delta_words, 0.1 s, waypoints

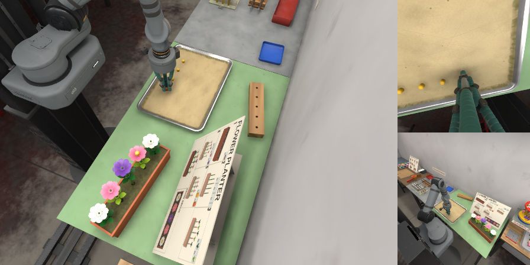R -116 850 687, 1 100 0, 16 0 -99, 13. Base. Camera 871, 3 88 48, 100 -3 0

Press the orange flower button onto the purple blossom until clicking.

R right 0 cw 1 close 10 B500500500
